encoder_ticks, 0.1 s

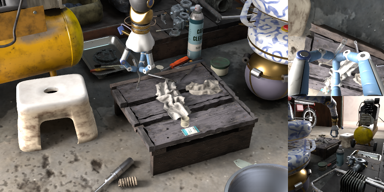R joints -23 89 53 51 -65 61 -146, 510 423 179, 3 2 -100, -82 -57 -4, 4, tips 0 -15 132, 5 5 132, -7 5 131. Torso joints 21. Camera 96 1544 949, 27 -76 -59, -94 -33 0
1784,3060,2647,2630,1306,2741,384,4,0,-15,132,5,5,132,-7,5,131,21

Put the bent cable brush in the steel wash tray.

1859,3013,2615,2735,1275,2669,440,0,0,-9,129,0,-1,128,-3,2,127,20
